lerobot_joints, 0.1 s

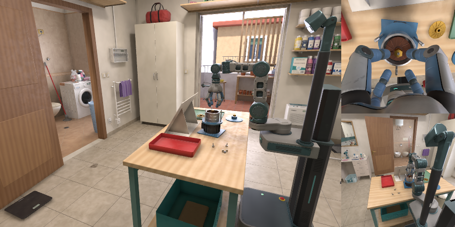R joints -28 36 -4 102 1 82 133, 510 36 230, 0 0 -100, -78 -62 0, 54, tips 0 -36 158, 37 0 157, 0 37 157, -37 0 158. Torso joints 580. Base. Camera 291 1435 585, 36 -88 -29, -93 -38 -1
{"j1.pos": -28.1, "j2.pos": 35.6, "j3.pos": -3.9, "j4.pos": 102.0, "j5.pos": 0.8, "j6.pos": 82.0, "j7.pos": 133.3, "grip.pos": 34, "thumb_x.pos": 0.0, "thumb_y.pos": -36.4, "thumb_z.pos": 157.7, "index_x.pos": 37.4, "index_y.pos": 0.0, "index_z.pos": 157.3, "middle_x.pos": 0.0, "middle_y.pos": 37.0, "middle_z.pos": 157.4, "ring_x.pos": -36.6, "ring_y.pos": 0.0, "ring_z.pos": 157.8, "t1.pos": 580.3, "forward.pos": 0.0, "left.pos": 0.0, "turn_left.pos": 0.0}

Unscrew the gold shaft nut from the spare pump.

{"j1.pos": -28.1, "j2.pos": 35.7, "j3.pos": -3.4, "j4.pos": 102.4, "j5.pos": 0.9, "j6.pos": 81.0, "j7.pos": 133.7, "grip.pos": 23, "thumb_x.pos": 0.0, "thumb_y.pos": -28.7, "thumb_z.pos": 157.6, "index_x.pos": 26.4, "index_y.pos": 0.0, "index_z.pos": 157.3, "middle_x.pos": 0.0, "middle_y.pos": 26.0, "middle_z.pos": 157.4, "ring_x.pos": -30.6, "ring_y.pos": 0.0, "ring_z.pos": 157.8, "t1.pos": 580.3, "forward.pos": -0.1, "left.pos": 0.0, "turn_left.pos": 0.0}
